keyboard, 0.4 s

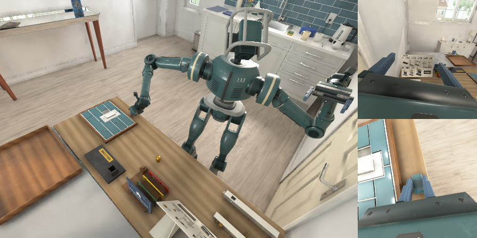R -237 914 969, -42 81 40, 70 1 72, 25. L 581 389 529, -71 7 -70, -68 18 71, 110. Base. Camera 936, 7 70 71, 100 -9 0

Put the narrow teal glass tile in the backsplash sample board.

R> a13 r33 s21 q7 x9
